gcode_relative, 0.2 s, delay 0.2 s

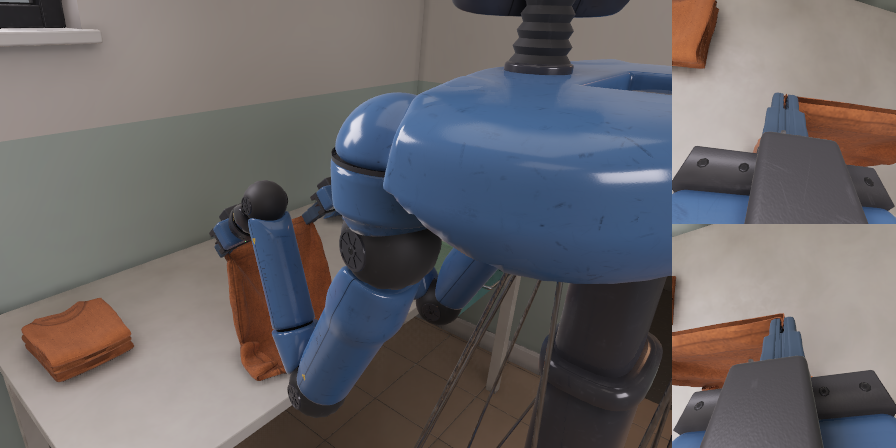R 562 -128 1027, 73 10 -68, 5 -99 -9, 3. L 564 118 1029, 73 -8 -68, -3 -100 8, 3. Base. Camera -216 633 1484, 62 -68 -40, -73 -68 2

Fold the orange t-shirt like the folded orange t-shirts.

T1 G91 G1 X15.5 Y1.6 Z-20.0 A-1.0 B4.9 C0.0 S0.0
T2 G91 G1 X14.9 Y0.8 Z-20.8 A1.2 B4.9 C0.1 S0.0
